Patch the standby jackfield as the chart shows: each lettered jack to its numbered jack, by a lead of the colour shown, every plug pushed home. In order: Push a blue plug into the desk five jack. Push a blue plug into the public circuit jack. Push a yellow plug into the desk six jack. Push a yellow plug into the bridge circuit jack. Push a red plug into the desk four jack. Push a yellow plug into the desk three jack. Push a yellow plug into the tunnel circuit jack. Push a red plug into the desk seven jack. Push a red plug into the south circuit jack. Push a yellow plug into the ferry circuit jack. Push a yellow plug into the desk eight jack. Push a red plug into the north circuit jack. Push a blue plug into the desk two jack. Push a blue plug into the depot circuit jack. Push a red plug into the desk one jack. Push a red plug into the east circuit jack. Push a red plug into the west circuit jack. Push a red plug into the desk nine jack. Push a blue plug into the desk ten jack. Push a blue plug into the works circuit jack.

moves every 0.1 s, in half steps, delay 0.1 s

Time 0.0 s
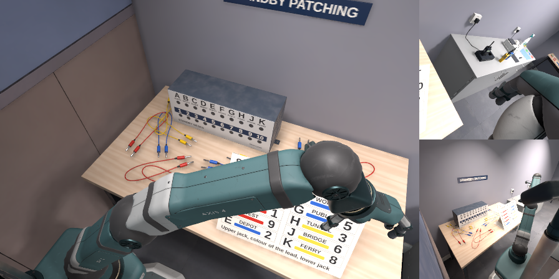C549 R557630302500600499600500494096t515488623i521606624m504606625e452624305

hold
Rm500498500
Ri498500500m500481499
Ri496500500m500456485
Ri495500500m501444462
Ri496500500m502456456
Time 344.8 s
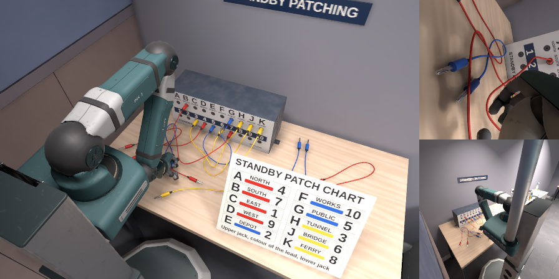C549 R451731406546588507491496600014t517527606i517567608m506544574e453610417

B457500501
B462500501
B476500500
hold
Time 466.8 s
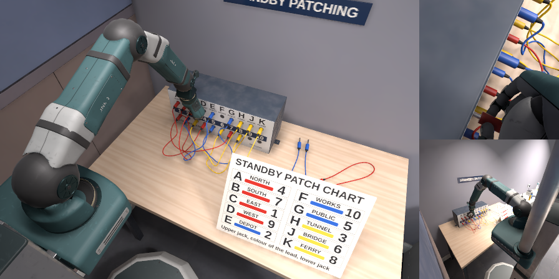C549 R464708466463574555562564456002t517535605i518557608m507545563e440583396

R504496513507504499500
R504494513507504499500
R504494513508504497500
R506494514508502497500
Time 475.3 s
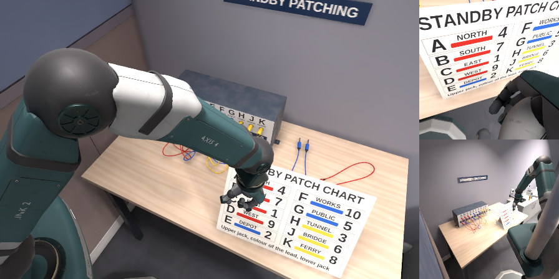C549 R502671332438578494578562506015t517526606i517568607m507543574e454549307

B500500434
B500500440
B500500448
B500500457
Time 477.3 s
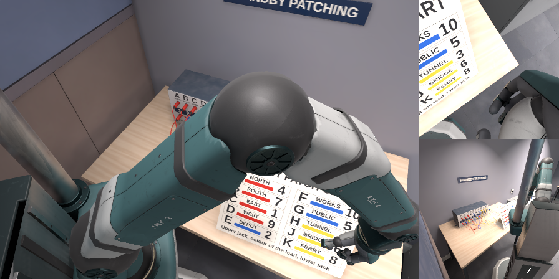C549 R560671305439578514576562481015t517526606i517568607m507543574e507549296

B569500500
B567500500
B563500500
B559500500
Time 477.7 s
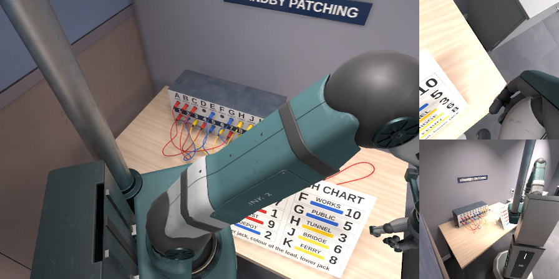C549 R589671312439578514576562481015t517526606i517568607m507543574e536549303

B553500500
B546500500
R498498500 B538500500
B530500500
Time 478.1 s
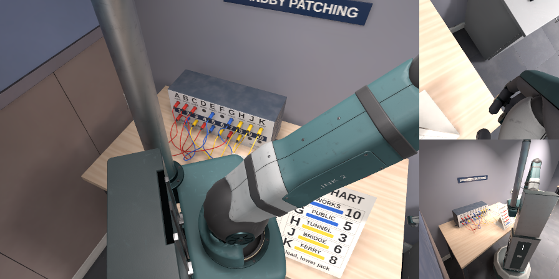C549 R612671317439578514576563481015t517526606i517568607m507543574e558549308

B521500500
B512500500
B504500502
B500500509
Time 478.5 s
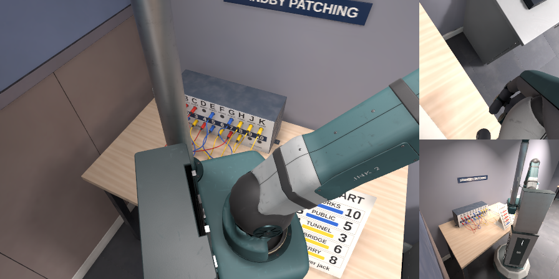C549 R622671319439578514576563481015t517526606i517568607m507543574e568549310

B499500520
R500500502 B499500531
B500500541
B500500550
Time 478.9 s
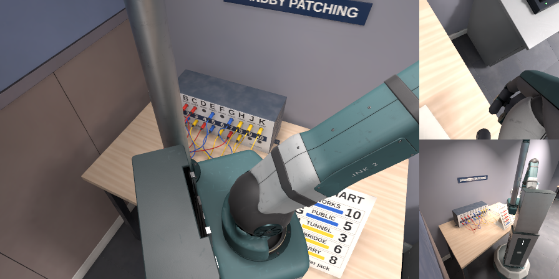C549 R621671326438578511577562485015t517526606i517568607m507543574e567549314

B500500559
R500500502 B500500566
B500500571
B500500575
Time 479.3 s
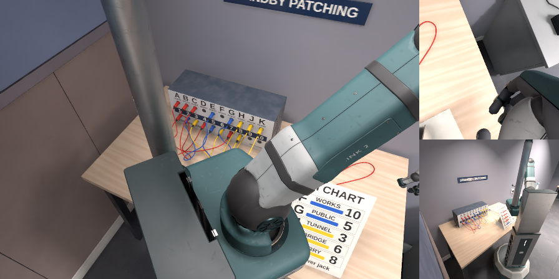C549 R615671347438578500578562499015t517526606i517568607m507543574e565549326

R498500500 B500500579
B500500581
B500500580
B500500578
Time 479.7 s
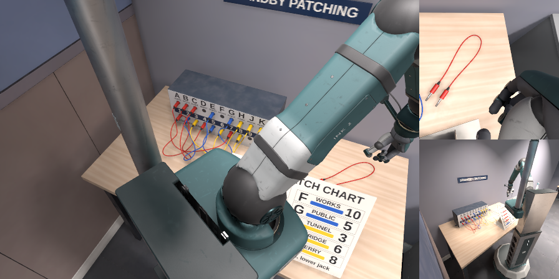C549 R601671373439578486576562517015t517526606i517568607m507543574e558549341

B500500575
B500500571
B500500565
B500500557
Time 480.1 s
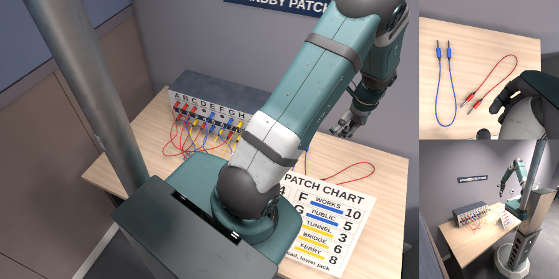C549 R583671395444578472571562533015t517526606i517568607m507543574e547549354

B500500548
B500500539
R503500500 B500500529
B500500518
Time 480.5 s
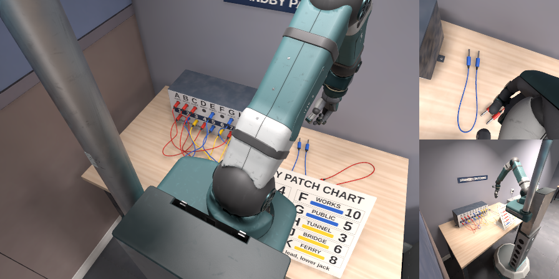C549 R568671407449578464565562544015t517526606i517568607m507543574e539549361

R503500497
hold
hold
hold
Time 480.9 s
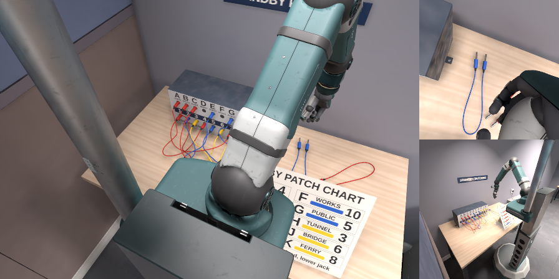C549 R565671409450578463563562546015t517526606i517568607m507543574e537549363

hold
R500504500
R500516500e500516500
R500530500e499532499
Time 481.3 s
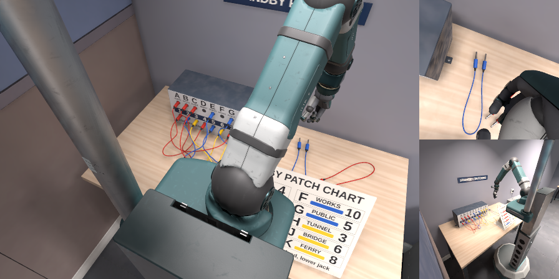C549 R565672409450578463563562546015t517526606i517568607m507543574e538550363

R500544500e500544500
R500552500e503548503
R500554500e504548504
R500546500e501544501
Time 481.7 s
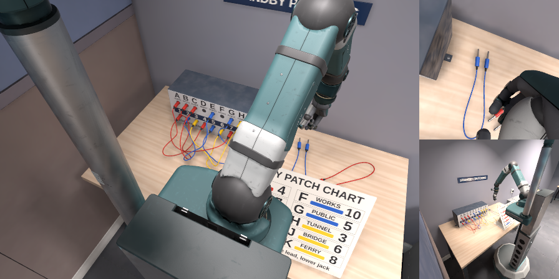C549 R565682409450578463563562546015t517526606i517568607m507543574e538558363

R500540500e499540499
R499538499e499540499
R499540499e500540500
R500534500e499538499
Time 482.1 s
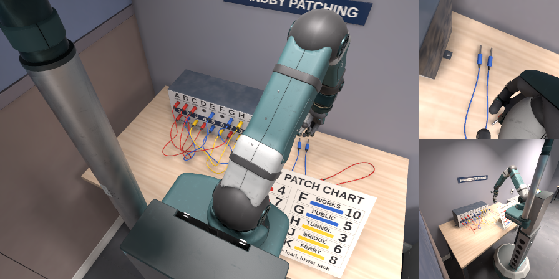C549 R565691409450578463563562546015t517526606i517568607m507543574e538567363

R500520500e496528496
R500506500
hold
hold
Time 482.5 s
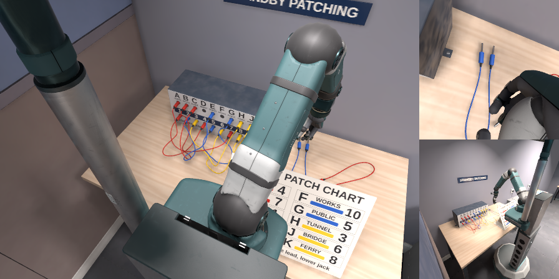C549 R565694409450578463563562546015t517526606i517568607m507543574e537573362

hold
hold
R504506498497488503500
R507512495495474506500
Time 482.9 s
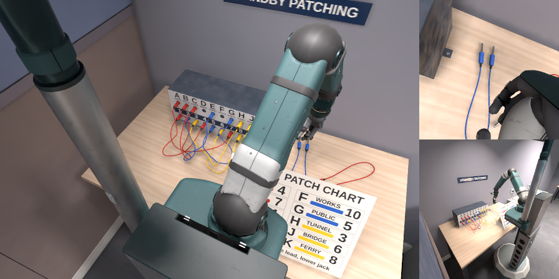C549 R565694409450578462563563546015t517526606i517568607m507543574e538573362

R511520494491458510500
R515524492489444515500
R517528491490438518500
R515530489493436520500
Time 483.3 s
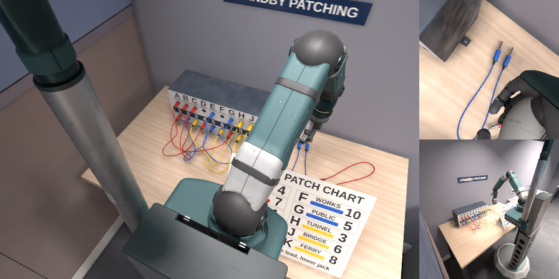C549 R568699407460571441538571559015t517526606i517568607m507543574e541579367

R515530489494436522500
R515528489494436524500
R515528489496438526500
R515528489497438527500
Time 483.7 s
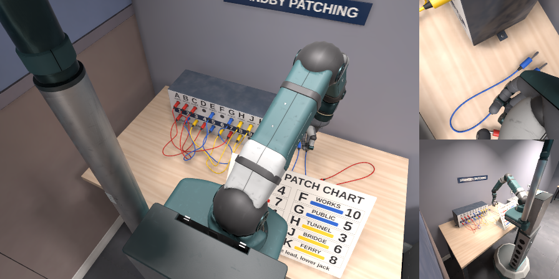C549 R572704404482562424495577564015t517526606i517568607m507543574e546589373

R514528488499438528500
R514528488499440531500
R515528489500440533500
R515528489503442535500
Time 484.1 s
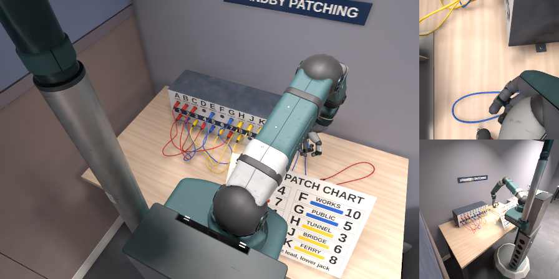C549 R577710401504560420452571551015t517526606i517568607m507543574e550599377

R514528488505442537500
R514528488506444538500
R514528488508446539500
R514528488508448542500
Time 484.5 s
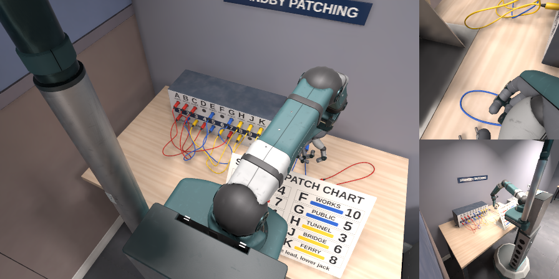C549 R581717399519567428418551526015t517526606i517568607m507543574e554609379

R514528488509450543500
R514528488511452545500
R514528488515454546500
R512526489515458546500
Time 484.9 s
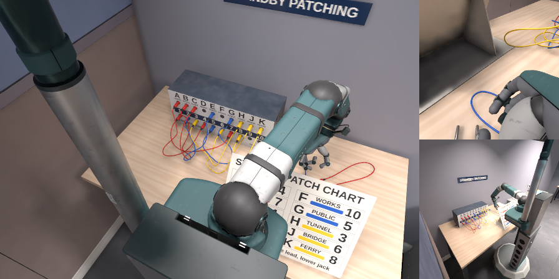C549 R584723396519579442402520494015t517526606i517568607m507543574e557619380

R510520492512468538500
R507514495510478525500
R501508499506488514500
hold
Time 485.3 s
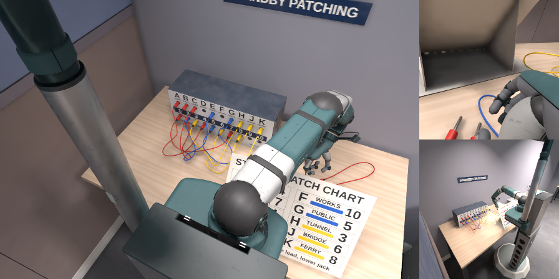C549 R586727395510587452404497474015t517526606i517568607m507543574e560628379

R499500501
hold
R500502497
R495508482497506497500
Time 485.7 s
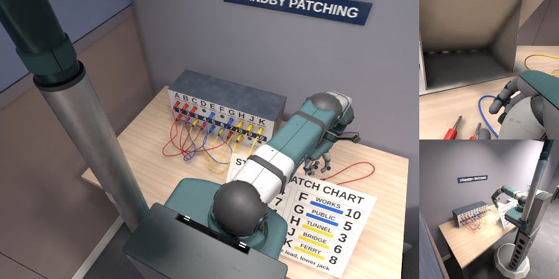C549 R586728395510587452404496473015t517526606i517568607m507543574e560629379

R491516465496510496500
R491518457496512496500
R489518458496510496500
R493510475497506497500
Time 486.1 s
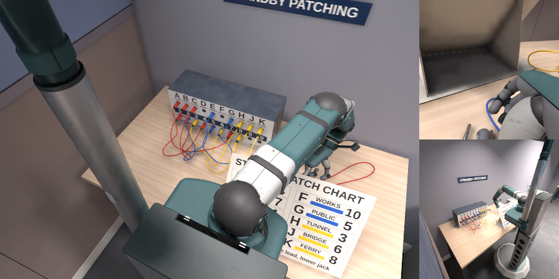C549 R584731387509586449402498480015t517526606i517568607m507543574e562627378

hold
hold
hold
Rt500504500i500496500
hold
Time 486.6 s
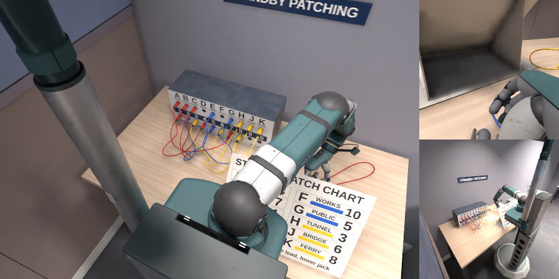C549 R583732385509585448402499481014t517526606i517568607m507543574e563626377

Rt500504500i500495500
Rt500503500i500495500
hold
Rt500498500i501495500
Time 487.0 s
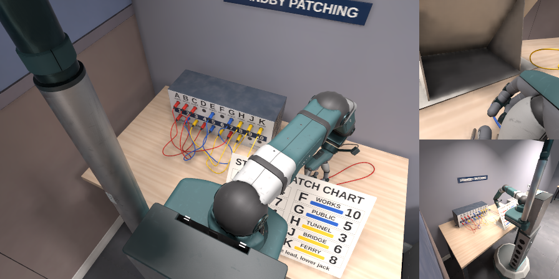C549 R583732385509585448402499481007t517531606i518562608m507543574e563626377

Rt500496500i501495500
Ri501495500
Ri500495500
Ri500495500
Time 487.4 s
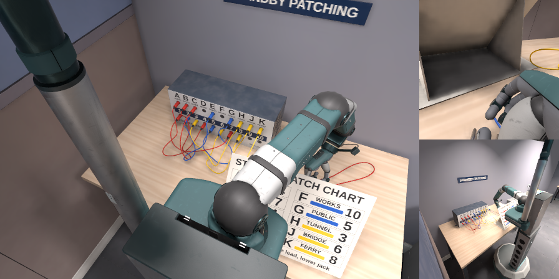C549 R583732385509585448402499481007t517528606i519556608m507543574e563626377

Ri500495500
Rt501506498i501496497m499500499
Rt500505500i500498500m499500500
Rt500505500
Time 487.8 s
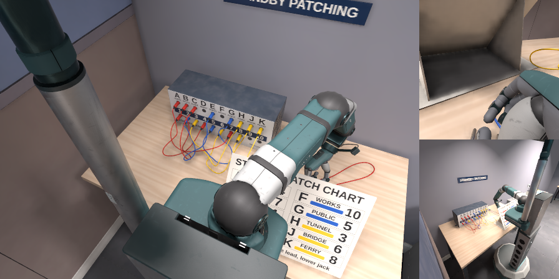C549 R583732385509585448402499481002t518530606i519551606m506543573e563626377

Rt500504501
Rt500505500
Rt500505500
Rt500505500m500501501
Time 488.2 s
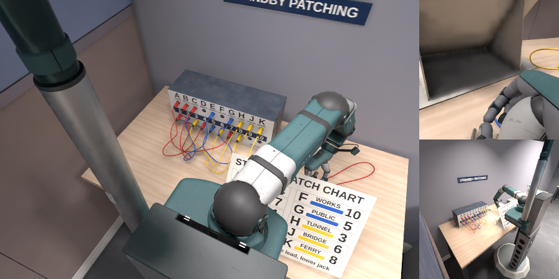C549 R583732385509585448402499481000t518535607i519551608m506543574e563626377

Rt500505500
Rt500505500
R500508497t500503499i500499499
R500524497t501503497i501495497m500500497
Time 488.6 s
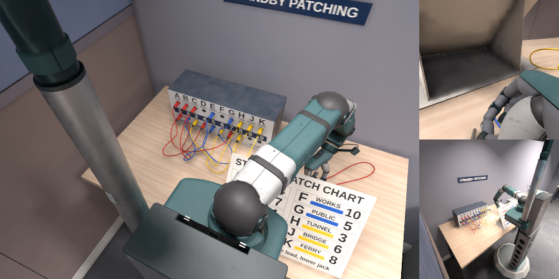C549 R583732385509585448402499481000t518540607i519552608m506544574e563626377

R501534499t501501498i501497498
R500536500501500499500t500501499m500500497
R500532500m500500497
R500526500i500498499m500500497
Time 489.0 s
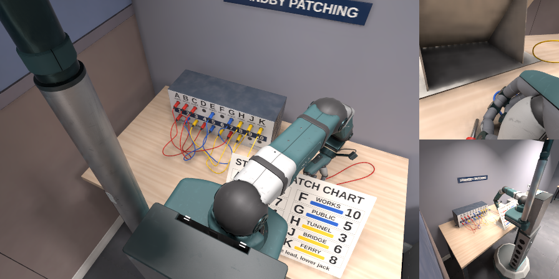C549 R583739385509585449402499482000t518540606i520551608m506544571e563631377

R500516500500500500500
R500508500
R504500493500502500500
R509500478500506500500
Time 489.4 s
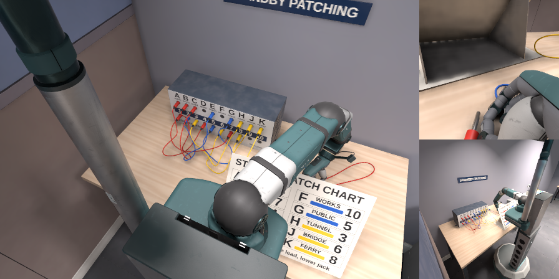C549 R583742385509585449402499482000t518540606i519551608m506544569e563635377

R514500467500508500500
R517500464500510500500
R519500464500510500500i500499499
R522500466500512500500
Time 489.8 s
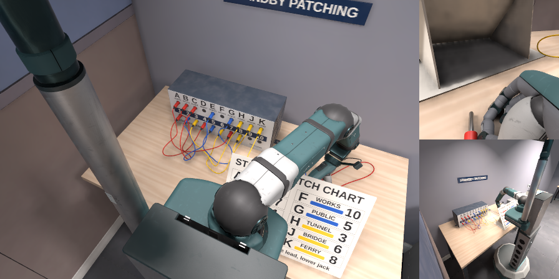C549 R586742378505585448401499488000t517540606i519551608m506544569e566633373

R525500469500512500500t500501499
R527500470500512500500
R530500473500510500500
R533498476500510500500
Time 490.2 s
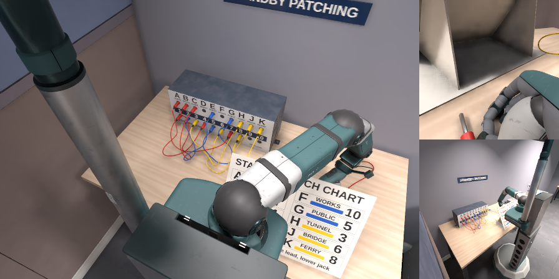C549 R592742371501585448400499497000t517539606i519551608m506544569e571633368

R527484482500508500500
R517460491500506500500
R506446497
R500444500
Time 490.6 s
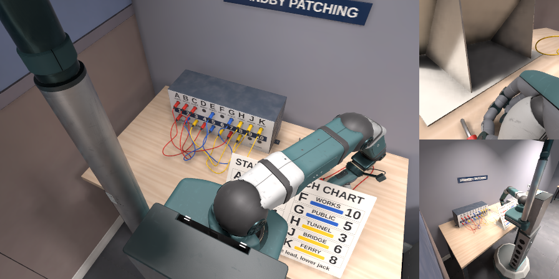C549 R597736367498586448400499502000t517539606i519551607m506544569e574632363

R499458501
hold
R500496500
R500500500
